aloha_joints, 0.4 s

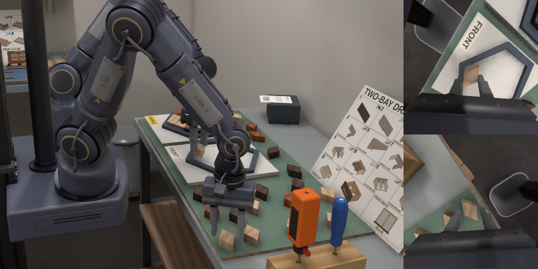R joints 35 18 2 116 -29 38 -72, 335 -405 46, 0 0 -100, -87 49 0, 46. L joints -22 41 11 104 -32 51 -4, 404 8 78, 0 0 -100, 86 51 0, 33. Torso joints 541. Base. Camera -65 -1374 707, 30 87 -38, 95 -32 3
[-0.391, 0.724, 0.194, 1.821, -0.561, 0.883, -0.069, 0.30, 0.603, 0.309, 0.033, 2.032, -0.502, 0.668, -1.258, 0.42, 0.541, 0.000, 0.000, 0.000]

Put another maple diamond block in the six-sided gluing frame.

[-0.394, 0.767, 0.169, 1.840, -0.590, 0.818, -0.042, 0.25, 0.603, 0.329, 0.027, 2.031, -0.510, 0.652, -1.250, 0.31, 0.541, 0.000, 0.000, 0.000]
